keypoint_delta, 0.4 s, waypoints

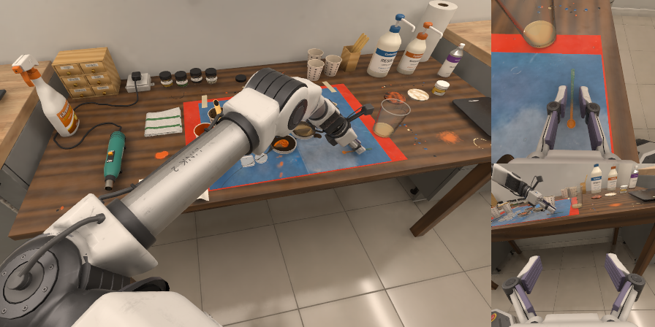R 585 561 180, -25 21 95, 97 12 23, 96. L 363 600 585, 70 71 12, 17 -1 -98, 20. Camera 1387, 0 76 65, 100 0 0

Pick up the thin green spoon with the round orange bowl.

R500500500500500500500500500 L499510500
